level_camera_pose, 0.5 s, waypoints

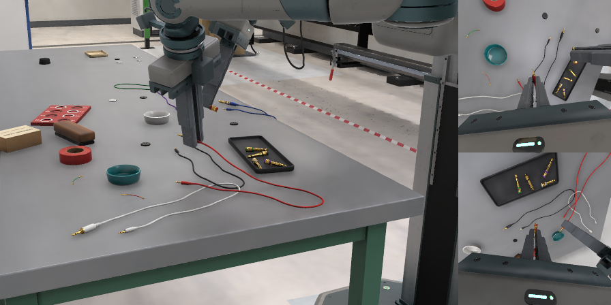R -41 275 1136, -38 91 -18, -17 -26 -95, 5. L -59 311 1019, 6 94 33, 56 -30 77, 7. Base. Camera 387, 0 32 95, 100 -1 0
R490569534462591482483474405005 L485578505506594533556470577007 B500500500

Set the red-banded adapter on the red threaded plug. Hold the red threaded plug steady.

R482563513436571469474443422000 L494570501513573568563441551000
